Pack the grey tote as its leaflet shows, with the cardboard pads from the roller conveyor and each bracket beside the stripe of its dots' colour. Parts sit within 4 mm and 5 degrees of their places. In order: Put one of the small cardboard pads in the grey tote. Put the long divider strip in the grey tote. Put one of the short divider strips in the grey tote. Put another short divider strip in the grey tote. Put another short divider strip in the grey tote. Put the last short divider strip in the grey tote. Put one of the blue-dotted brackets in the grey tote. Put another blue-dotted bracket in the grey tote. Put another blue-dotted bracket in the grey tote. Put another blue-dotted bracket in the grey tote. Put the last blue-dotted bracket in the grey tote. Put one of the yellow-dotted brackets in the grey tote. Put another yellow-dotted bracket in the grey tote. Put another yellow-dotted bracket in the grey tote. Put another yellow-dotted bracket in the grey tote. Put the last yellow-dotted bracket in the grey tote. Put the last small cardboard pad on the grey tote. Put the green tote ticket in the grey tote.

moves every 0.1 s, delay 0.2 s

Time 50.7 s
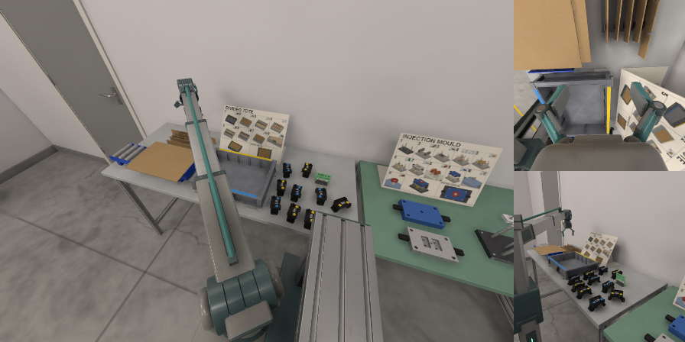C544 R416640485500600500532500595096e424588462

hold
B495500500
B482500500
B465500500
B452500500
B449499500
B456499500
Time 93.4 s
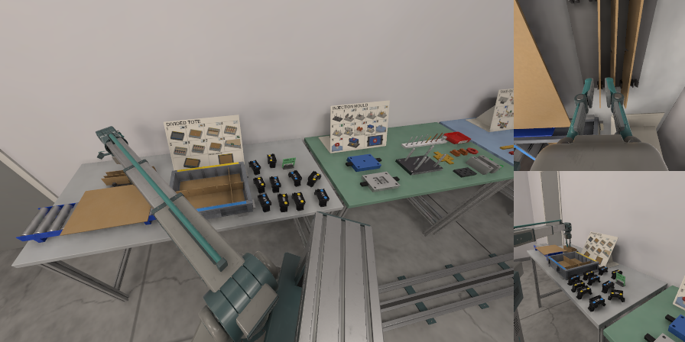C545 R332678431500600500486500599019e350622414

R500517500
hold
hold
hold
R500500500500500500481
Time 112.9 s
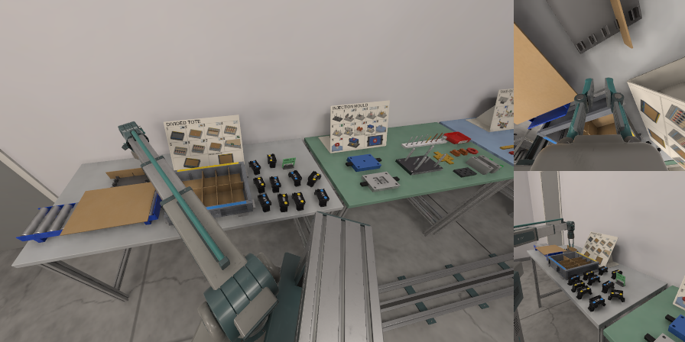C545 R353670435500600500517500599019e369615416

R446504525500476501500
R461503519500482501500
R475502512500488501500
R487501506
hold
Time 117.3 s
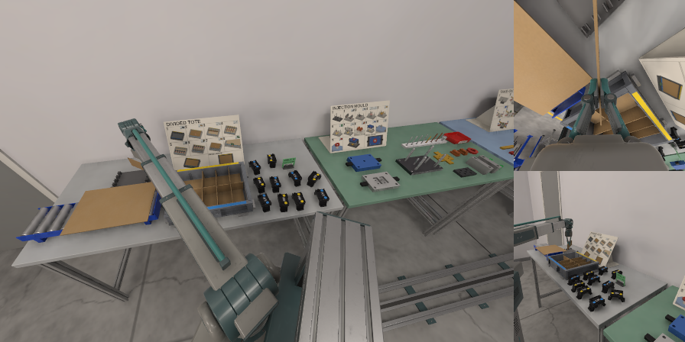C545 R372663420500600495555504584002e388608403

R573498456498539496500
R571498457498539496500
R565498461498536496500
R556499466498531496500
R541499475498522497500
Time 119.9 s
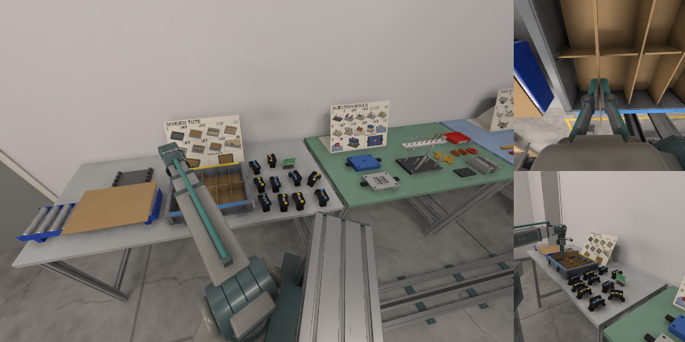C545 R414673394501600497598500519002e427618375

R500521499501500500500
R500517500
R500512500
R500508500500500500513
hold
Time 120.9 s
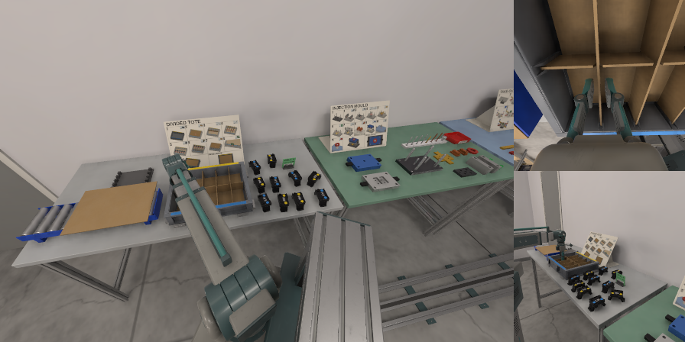C545 R414685394500600500598500519019e428628373

R501484500
R503471500
R507463500500499500540
R516467500500493501540
R528477499500486502540
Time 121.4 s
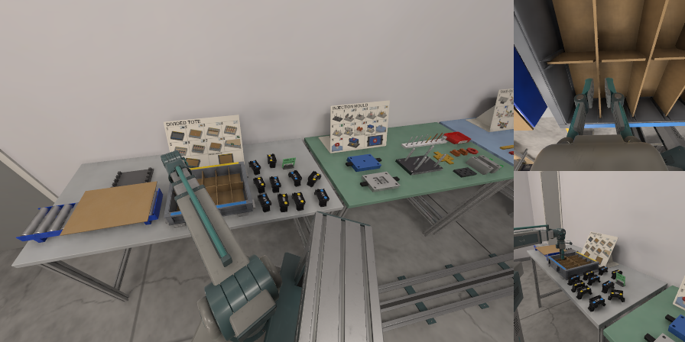C545 R415677394500600500598500519019e429621373

R545489499499477503540
R559496499499470504540
R569498500500464504539
R573499500501462505500
R574499500501461504500
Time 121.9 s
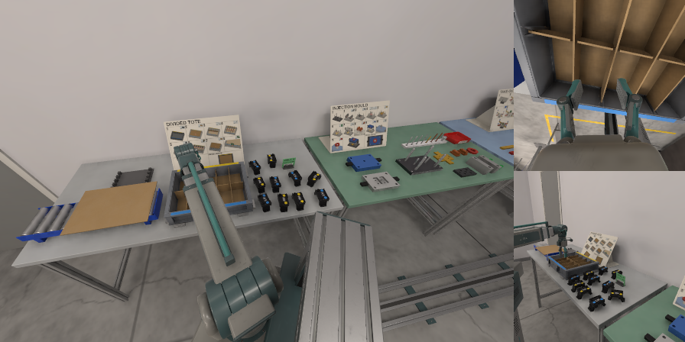C545 R434671393495600498586505550073e447616372

R574499500501461505500
R574499500502461505500
R575500500503461505500
R575502500503461505500
R575504500504461505500
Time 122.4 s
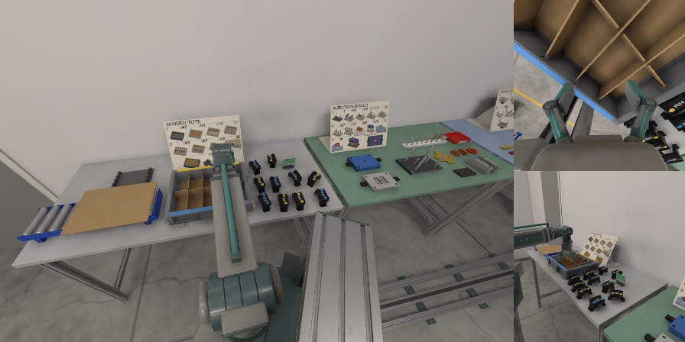C545 R466671393488599496545508589084e476616370

R574506500504461505500
R573507500505462505500
R567508500504465505500
R558509500504469504500
R543508500503477503500
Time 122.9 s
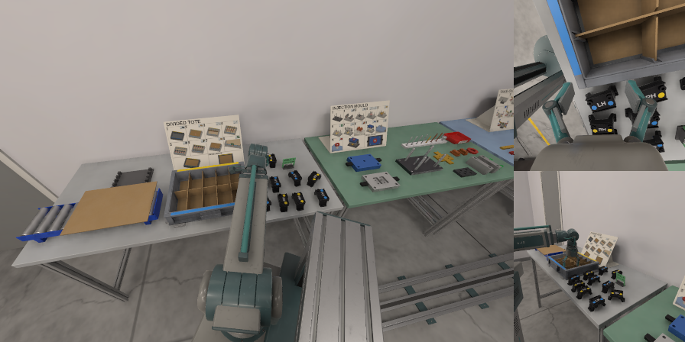C545 R494673393483598495495504600084e498618371

R529505500502485502500
R515503500501492501500
hold
hold
R500500501500500499500
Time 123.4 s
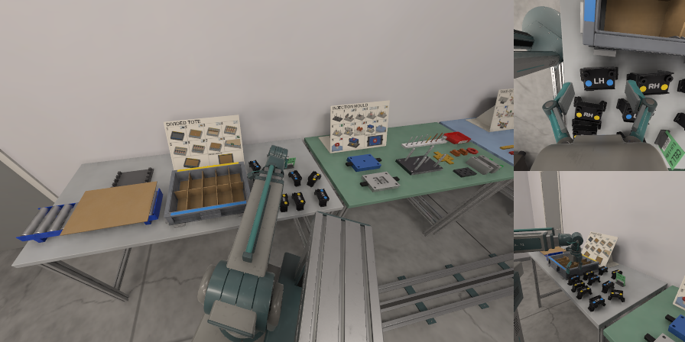C545 R509675392479598493468500595084e514621372

hold
hold
R500503500
R500508500
R500516500
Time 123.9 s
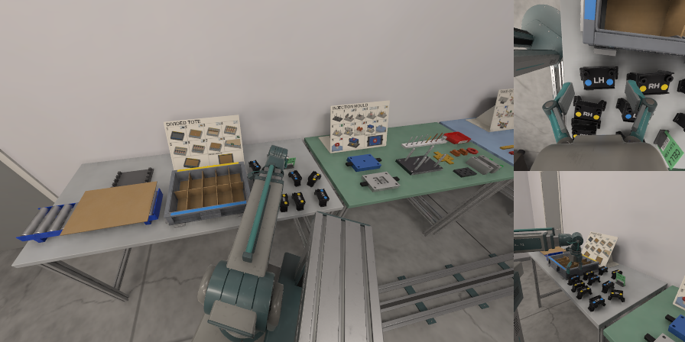C545 R509675393480598493468500595084e514621372

R500524499
R501528499
R501529499
R501523500
R500516500
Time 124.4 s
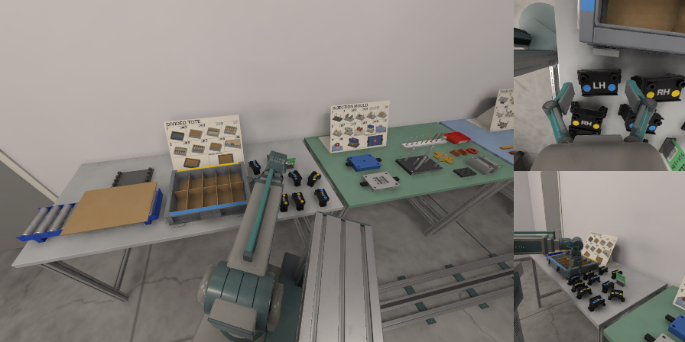C545 R509685392480598493468500595084e514628372

R500508501
R500504500
hold
R500500500500500499474
hold
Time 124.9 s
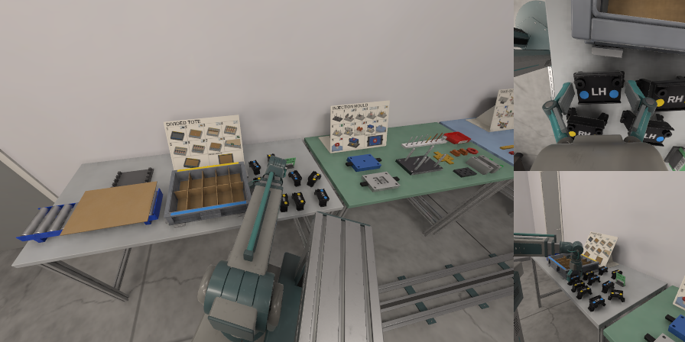C545 R509689392480598493468500595084e514632372

hold
hold
hold
hold
hold
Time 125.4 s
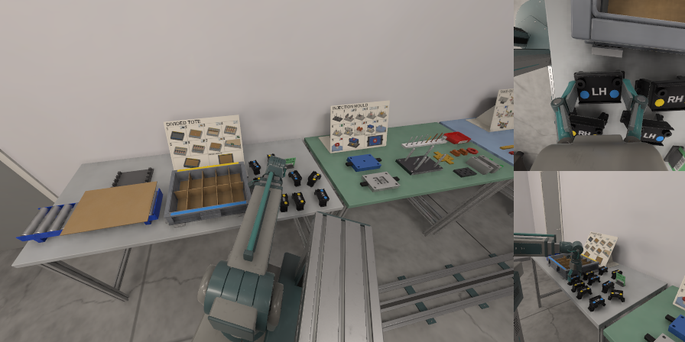C545 R509689392481598493468500595069e514631372

hold
R500493500
R500483500
R500466500
R499452500
R493448501
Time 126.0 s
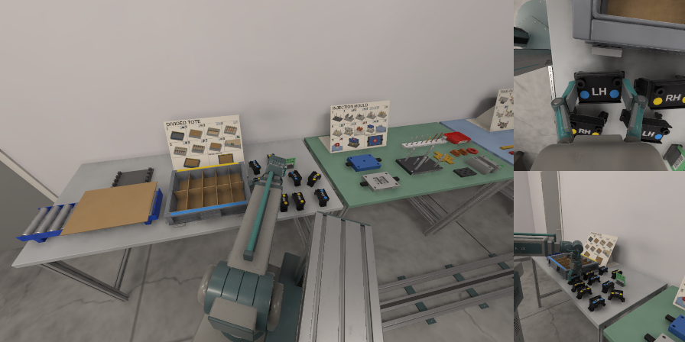C545 R509687392481598493468500595069e514630372

R487454502500501501500
R482468504500502501500
R478480505500503501500
R465490508500505500500
R451496511500506500500
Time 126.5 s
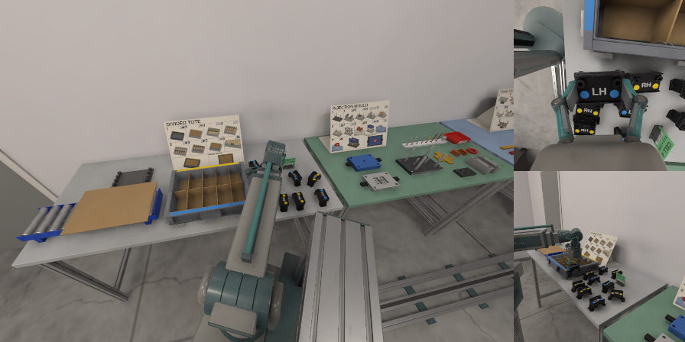C545 R505667393481598494469500595069e510614373

R441501514500508500500
R439504514500508500500
R450504512
R464503508500504501500
R481501505
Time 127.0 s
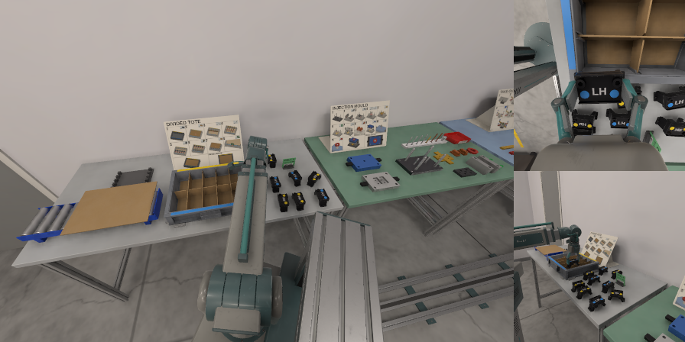C545 R484667398481598495478501598069e492614377

R492501502
hold
hold
hold
R500504500
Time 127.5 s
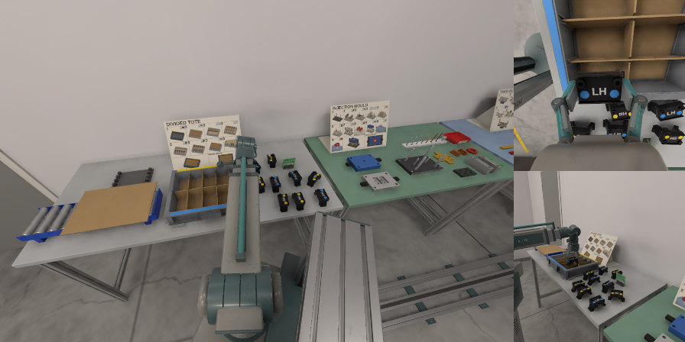C545 R477667400480598496481500598069e488614378

R500510500
R500521500
R501531500
R501537499
R501538499501501499500
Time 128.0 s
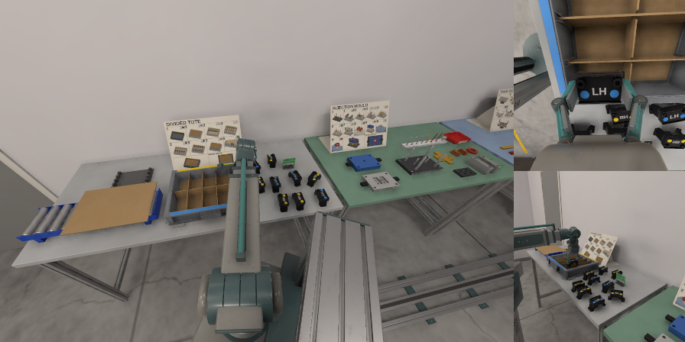C545 R477673400480598496481500598069e488619378

R500531499
R500522500
R500512500500500500500
R500507500500500500515
R500503500
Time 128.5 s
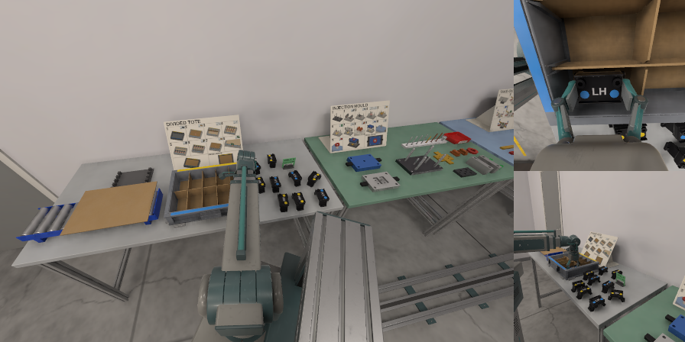C545 R477686400481598497482500598069e488629377

hold
hold
hold
hold
hold
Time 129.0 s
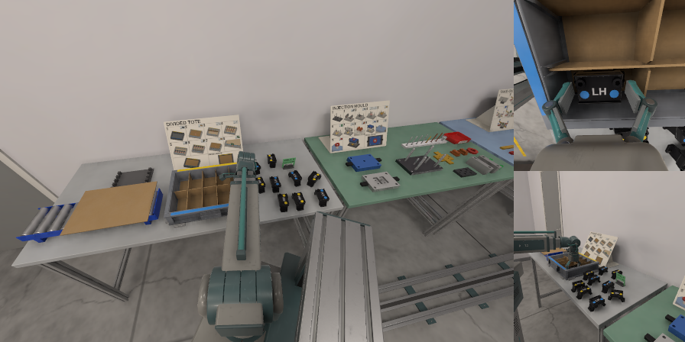C545 R477686400481598497482500598084e488629377

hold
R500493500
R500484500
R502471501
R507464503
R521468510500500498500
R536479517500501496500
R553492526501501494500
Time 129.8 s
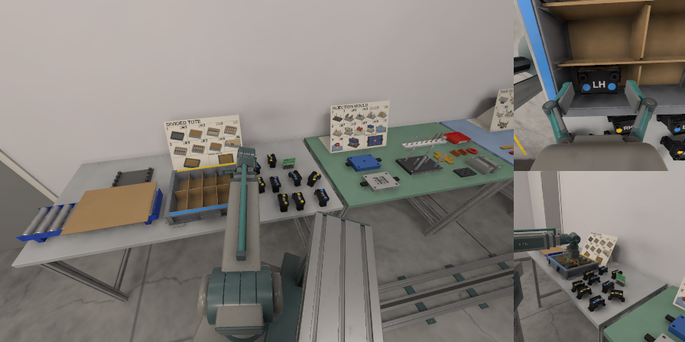C545 R478678400481598497482500598084e489623377

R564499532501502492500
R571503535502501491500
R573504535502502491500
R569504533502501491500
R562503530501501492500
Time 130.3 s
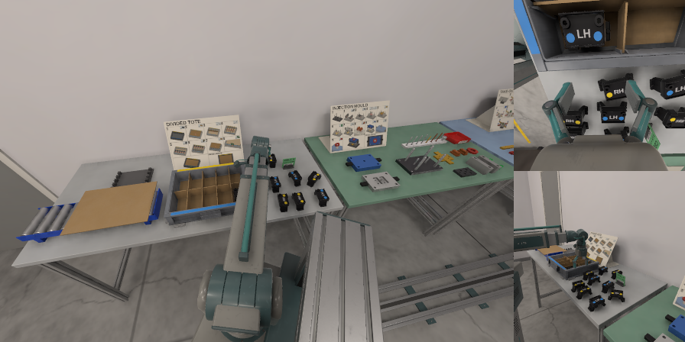C545 R502674412490600498483500599084e506619389

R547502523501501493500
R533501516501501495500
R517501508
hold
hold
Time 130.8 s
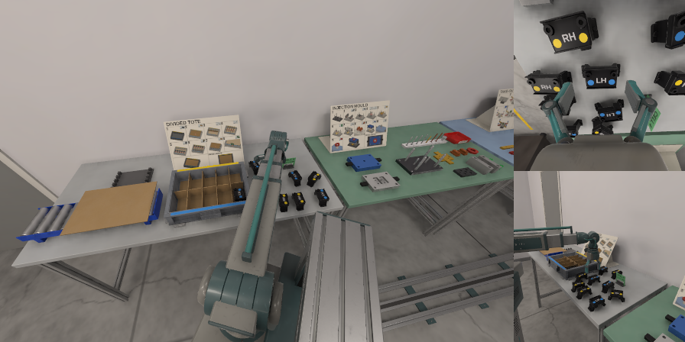C545 R524675422499600500485500599084e519619398

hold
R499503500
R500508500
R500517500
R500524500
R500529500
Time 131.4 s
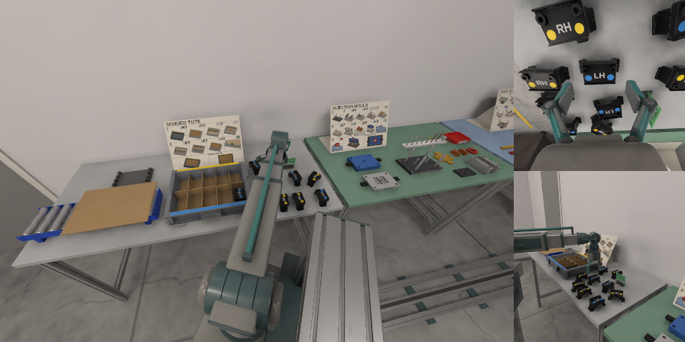C545 R525676423500600500485500599084e519620398

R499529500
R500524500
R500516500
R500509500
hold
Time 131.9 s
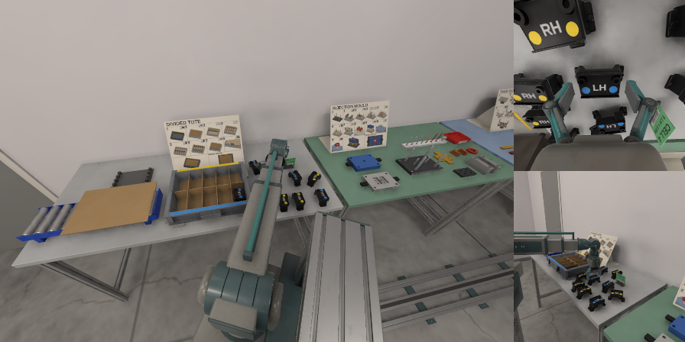C545 R525688423500600500485500599084e519630398

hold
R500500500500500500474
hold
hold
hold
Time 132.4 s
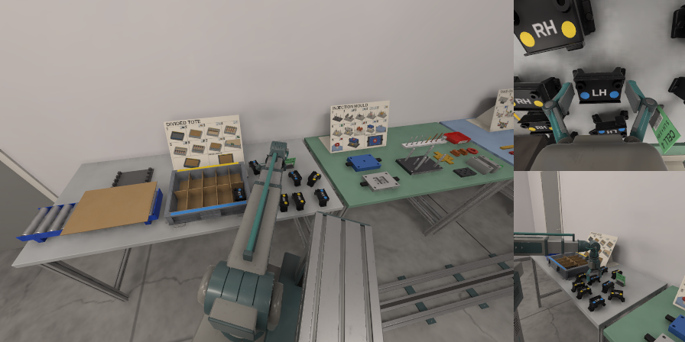C545 R525689423500600500485500599084e519631398

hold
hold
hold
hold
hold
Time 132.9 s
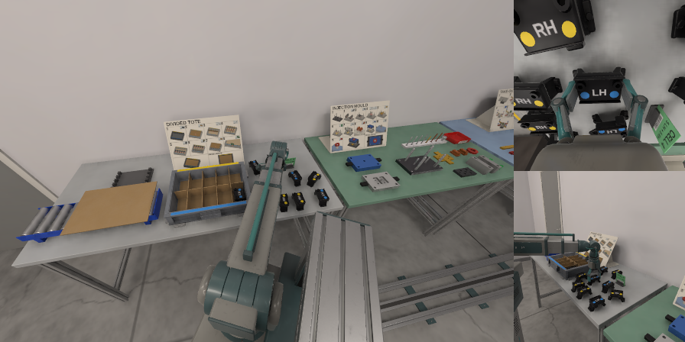C545 R525689423500600500485500599069e519631398

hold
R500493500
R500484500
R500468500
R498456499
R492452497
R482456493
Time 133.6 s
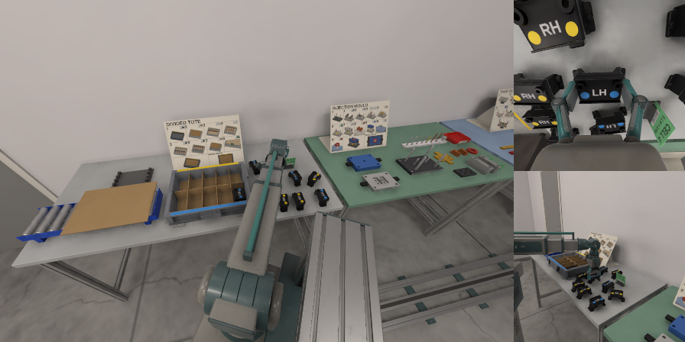C545 R525684423500600500485500599069e519627398

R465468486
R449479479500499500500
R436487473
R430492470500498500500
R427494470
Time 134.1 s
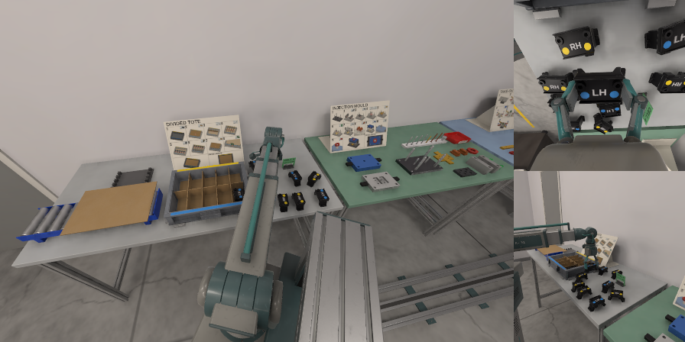C545 R512667418501600501484500599069e505613392

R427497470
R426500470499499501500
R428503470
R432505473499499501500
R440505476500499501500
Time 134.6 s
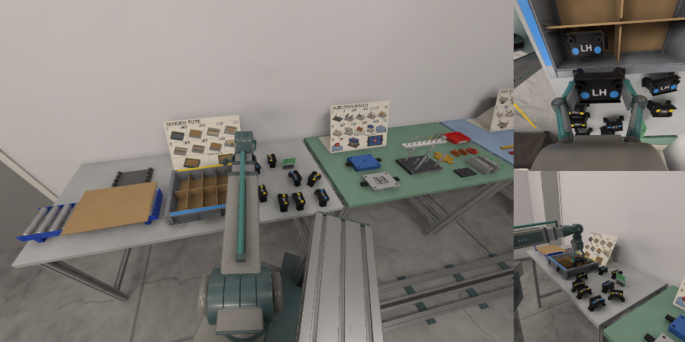C545 R481666405501600500483500598069e480612379

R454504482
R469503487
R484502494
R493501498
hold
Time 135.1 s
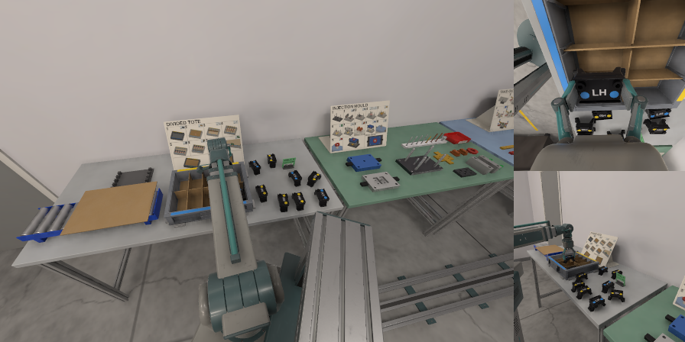C545 R460667397501600500482500598069e466613372

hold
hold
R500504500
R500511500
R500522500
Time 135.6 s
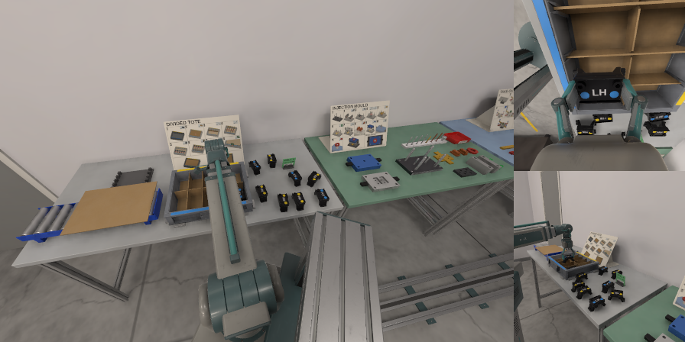C545 R459668397500600500482500598069e465614372

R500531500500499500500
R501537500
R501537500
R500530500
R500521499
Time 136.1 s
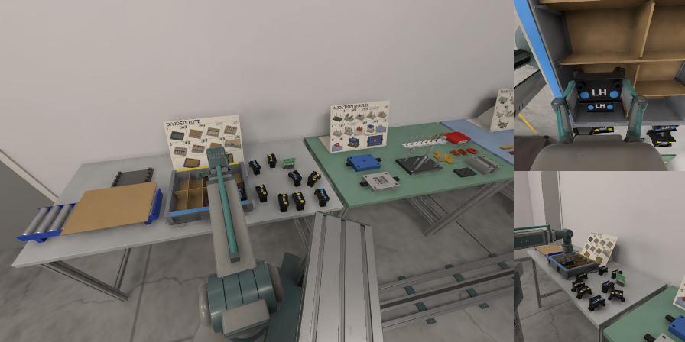C545 R459680397500600500481500598069e465624372

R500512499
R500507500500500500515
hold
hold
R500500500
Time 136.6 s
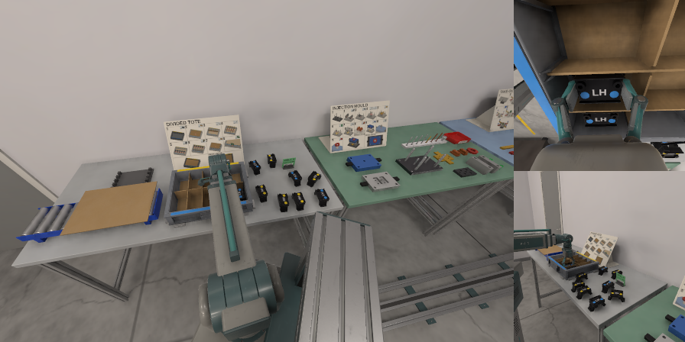C545 R459687397500600500481500598070e465629372

hold
hold
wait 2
R500492500
R500483500
R502470503
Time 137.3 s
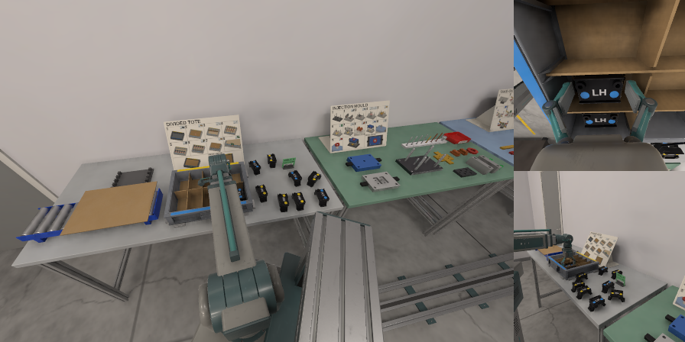C545 R459687397500600500481500598084e465629372

R505463508
R514468522500498500500
R523480538500496500500
R533493555500493500500
R540500565500492500500
